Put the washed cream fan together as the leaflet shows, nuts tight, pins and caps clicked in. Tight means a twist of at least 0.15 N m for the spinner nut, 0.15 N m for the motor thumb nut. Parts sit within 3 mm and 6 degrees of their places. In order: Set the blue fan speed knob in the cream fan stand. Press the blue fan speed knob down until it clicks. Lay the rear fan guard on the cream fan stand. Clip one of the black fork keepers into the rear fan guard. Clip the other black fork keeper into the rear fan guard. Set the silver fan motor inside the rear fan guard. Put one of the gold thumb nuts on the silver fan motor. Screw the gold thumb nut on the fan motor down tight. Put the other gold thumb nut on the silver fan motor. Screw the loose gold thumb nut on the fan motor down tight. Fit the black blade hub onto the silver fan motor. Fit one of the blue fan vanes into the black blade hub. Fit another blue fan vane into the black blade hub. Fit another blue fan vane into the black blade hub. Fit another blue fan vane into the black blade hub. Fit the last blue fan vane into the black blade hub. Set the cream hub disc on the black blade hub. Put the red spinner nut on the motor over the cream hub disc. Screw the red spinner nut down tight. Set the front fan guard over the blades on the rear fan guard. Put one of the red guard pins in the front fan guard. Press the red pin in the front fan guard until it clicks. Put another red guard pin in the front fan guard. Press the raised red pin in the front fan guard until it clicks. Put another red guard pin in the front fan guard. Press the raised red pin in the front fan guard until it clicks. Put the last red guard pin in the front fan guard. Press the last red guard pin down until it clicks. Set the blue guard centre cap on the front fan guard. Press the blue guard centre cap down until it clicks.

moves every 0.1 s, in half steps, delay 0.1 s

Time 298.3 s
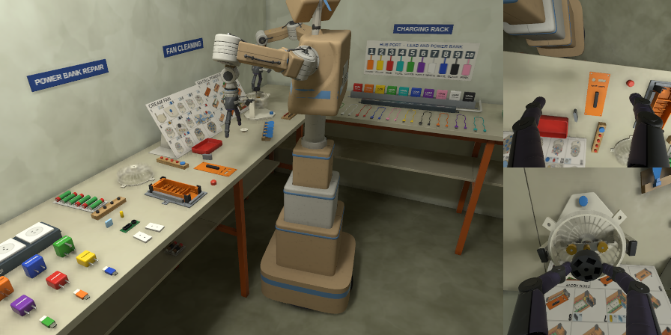C527 R499640799486599507455500411040t500470646i500528646e559554784 L473636610500600500467500406126t500575646i500426647e476545561

hold
R501500498
R501502498
R503504497
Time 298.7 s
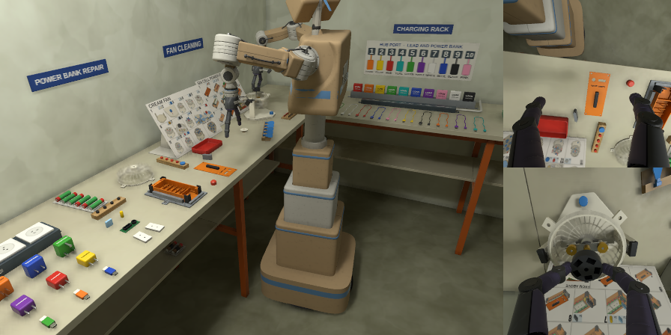C527 R499640799486599507455500411040t500470646i500528646e559554784 L473636610500600500467500406126t500575646i500426647e476545561

R503504497
R503506497
R501506498
R501506498
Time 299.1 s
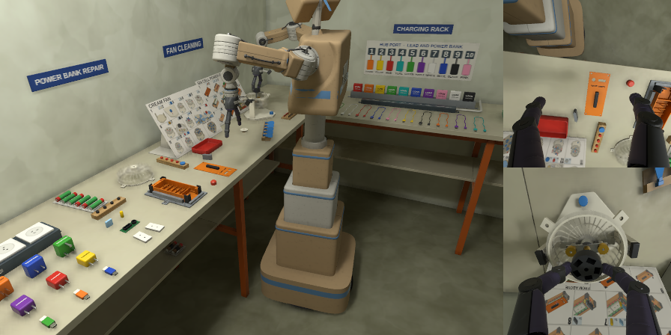C527 R499642799486599507455500411040t500470646i500528646e559555784 L473636610500600500467500406126t500575646i500426647e476545561

R501506496
R503508497
R503506497
R503506497
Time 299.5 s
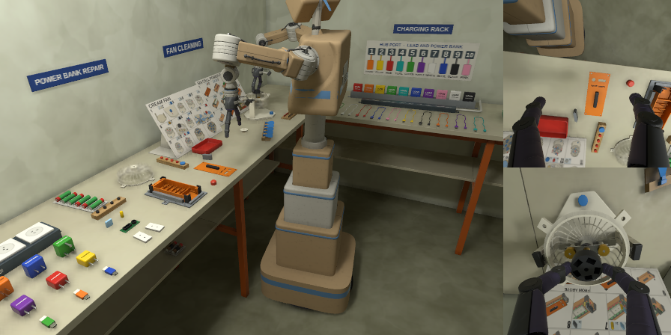C527 R499644799486599507455500411040t500470646i500528646e559556784 L473636610500600500467500406126t500575646i500426647e476545561

R501506496
R501508498
R501508498
R503506497
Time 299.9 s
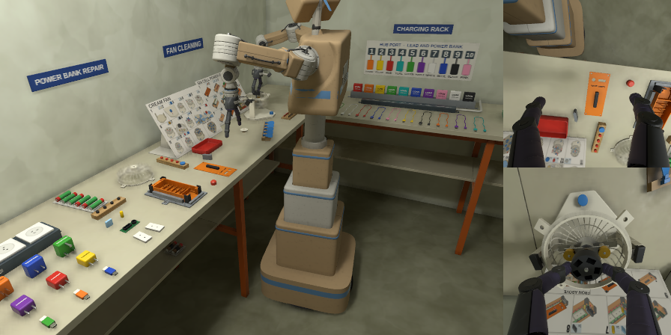C527 R499646799487599507455500411040t500470646i500528646e558558784 L473636610500600500467500406126t500575646i500426647e476545561

R503504497
R503506497
R501508498
R501508498
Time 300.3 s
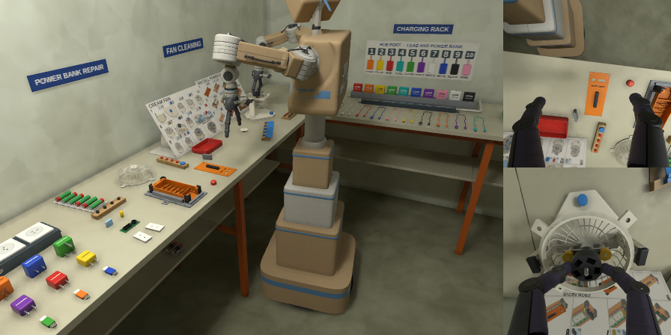C527 R499648799486599507455500411040t500470646i500528646e558559785 L473636610500600500467500406126t500575646i500426647e476545561

R503506499
R503506499
R503506497
R501506496
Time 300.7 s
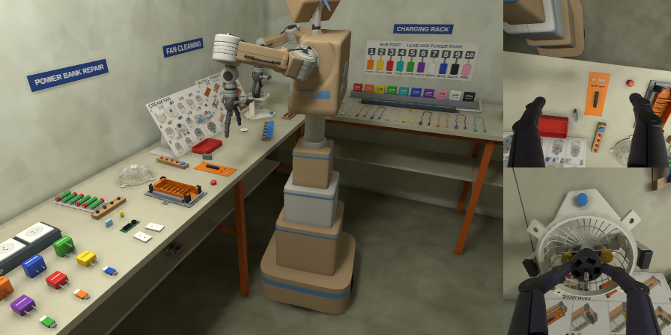C527 R499650799486599507455500411040t500470646i500528646e558560784 L473636610500600500467500406126t500575646i500426647e476545561

R501506496
hold
R503496497
R503496499
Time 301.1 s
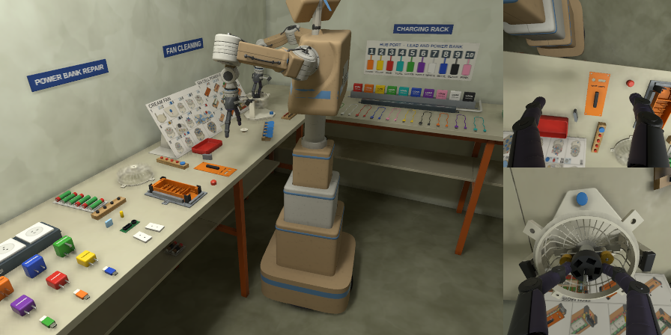C527 R499652799486599507455500411040t500470646i500528646e557561784 L473636610500600500467500406126t500575646i500426647e476545561

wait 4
Rt500516496i500475492
Rt500507499i500489498
Rt500499500i500501500
Rt500497500i500503500
Rt500496500i500504500
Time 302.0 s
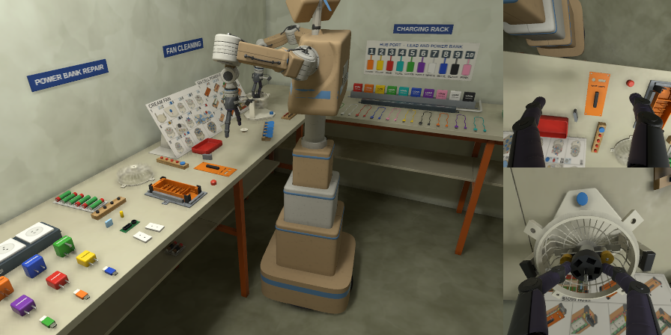C527 R499652799486599507455500411043t500469646i500529647e558560784 L473636610500600500467500406126t500575646i500426647e476545561

Rt500492500i500509500
Rt500494500
Ri500506500
hold
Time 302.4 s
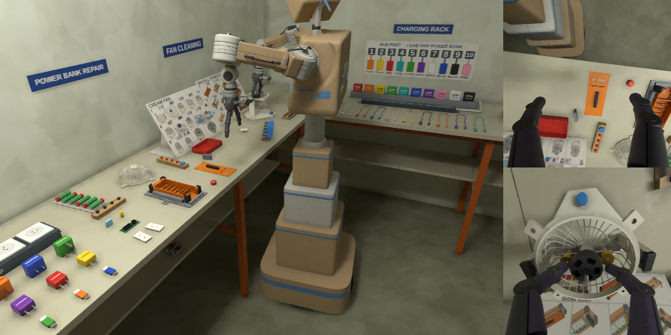C527 R499652799486599507455500411058t500462646i500537647e558560784 L473636610500600500467500406126t500575646i500426647e476545561

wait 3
R503496497t500503500i500496500
R507478494500498500500t500505499i500493499
R512456487t500502500i500498500
R529454460498494499500t500507499i500490498
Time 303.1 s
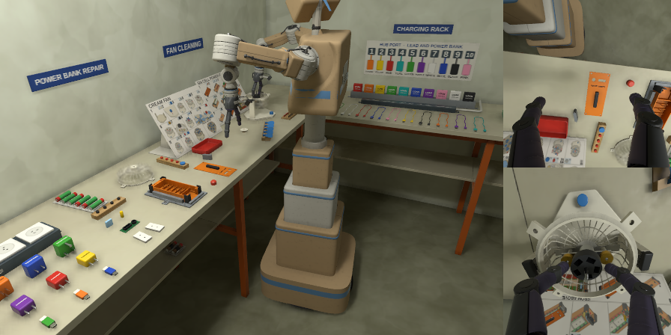C527 R500649799486599507455500411052t500465645i500534646e558560785 L473636610500600500467500406126t500575646i500426647e476545561

R553470428498488495500t500500501i500501501
R569486409499484493500
R575494401499484493500i500504501
R570502397497484492500
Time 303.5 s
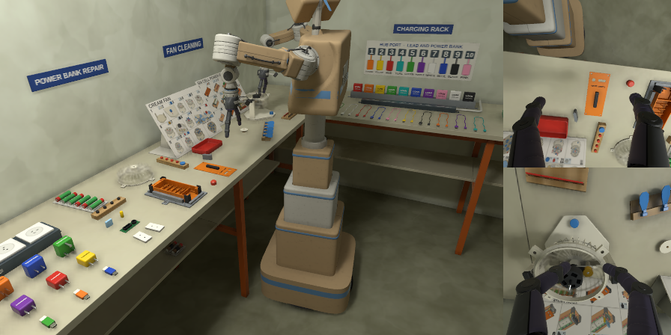C527 R510644785488599505463501407050t500466646i500533647e567557787 L473636610500600500467500406126t500575646i500426647e476545561

R561508397495484491500e504496501
R539528397495480491500
R511548399496478490500
R487562404497478490500
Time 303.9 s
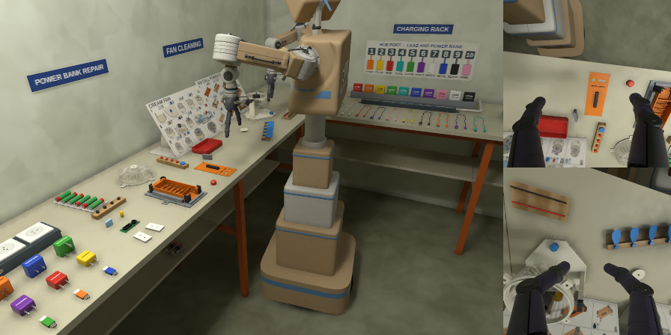C527 R520647767492600503473500404052t500465646i500534647e568557788 L473636610500600500467500406126t500575646i500426647e476545561

R475566412497480490500
R476556430497484492500
R482542448498488495500
R491522468
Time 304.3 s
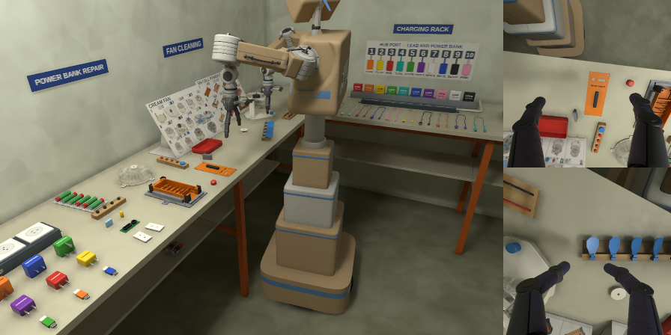C527 R515661748500600500488500401052t500465646i500534647e550563780 L472636610500600500467500406126t500575646i500426647e476545561

hold
R503498499499498502500
R504498501
hold
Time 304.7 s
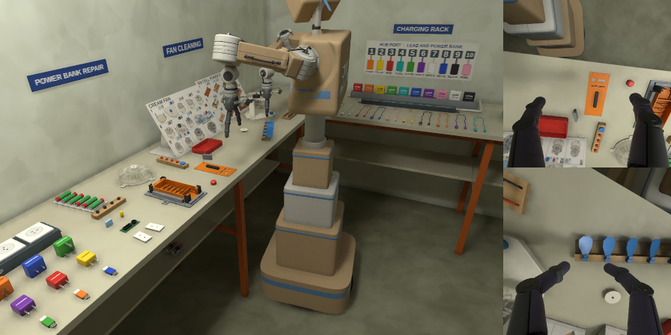C527 R514663745500600500490500400052t500465646i500534647e546566778 L473636610500600500467500406126t500575646i500426647e476545561

R503498499
hold
hold
R500496500
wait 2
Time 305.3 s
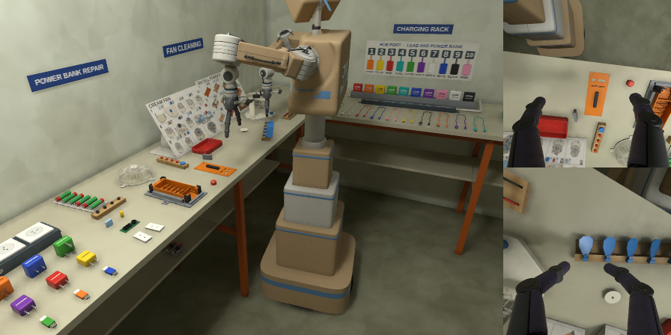C527 R514663745499600500491500400052t500465646i500534647e546566778 L473636610500600500467500406126t500575646i500426647e476545561

hold
R499506502t500510500i500490500
R497514503t500512500i500488500
R495518502t500513500i500488500
R496516500500502500500t500505500i500495500
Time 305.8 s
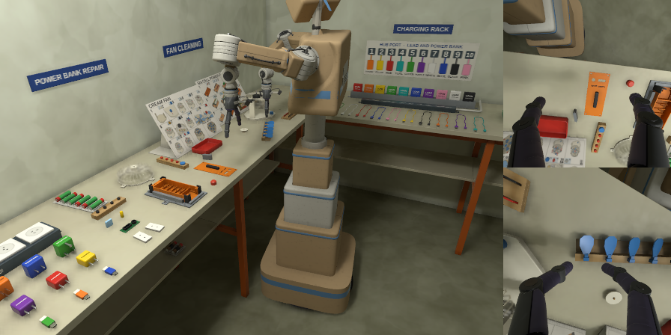C527 R514665746500600500491500400044t500470646i500530647e546567778 L473636610500600500467500406126t500575646i500426647e476545561

R497516501t500507498i500491497
R497516501t500504500i500495500e489508491
R497516501t500504500
R498516499t500501500i500499500
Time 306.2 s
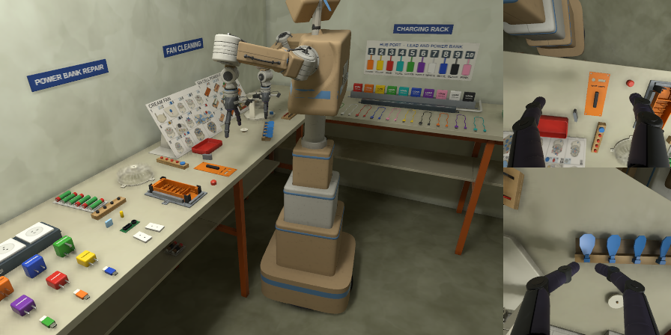C527 R512669746500600500490500401020t500481645i500518645e544569777 L473636610500600500467500406126t500575646i500426647e476545561

R500518500t500510496i500486495
R500518500t500501500i500499500
R502518501500500500500t500499501
R503516499
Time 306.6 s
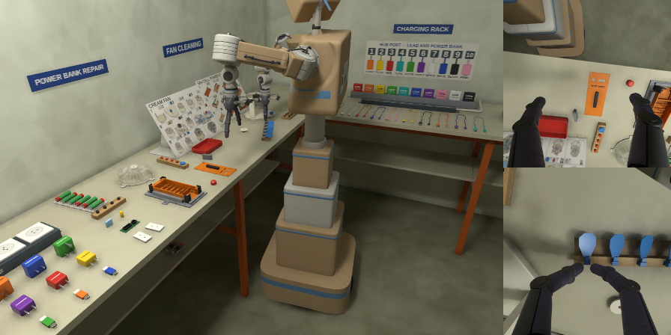C527 R512673746500600500490500401006t500488644i500511644e543571776 L473636610500600500467500406126t500575646i500426647e476545561

R503508499
hold
R503498499
hold
